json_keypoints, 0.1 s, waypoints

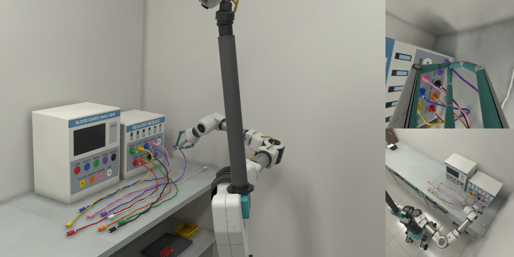R 412 -862 1035, 58 -56 -59, -41 42 -81, 5, tips 0 -8 198, 8 4 199, -8 4 199. Base. Camera -2 1280 1660, 15 -96 -23, -98 -17 6
{"arm": {"points": [342.4, -794.9, 1105.3, 417.5, -867.5, 1044.9, 407.3, -857.0, 1024.8], "thumb": [0.0, -8.3, 198.1], "index": [8.1, 4.1, 198.7], "middle": [-8.3, 4.0, 198.7]}, "base": [0.0, 0.0, 0.000]}

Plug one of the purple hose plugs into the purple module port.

{"arm": {"points": [351.6, -805.4, 1059.6, 448.6, -843.6, 999.4, 438.2, -839.0, 983.0], "thumb": [0.0, -1.8, 195.8], "index": [-3.8, -2.1, 193.7], "middle": [3.6, -2.2, 193.7]}, "base": [0.0, 0.4, 0.000]}
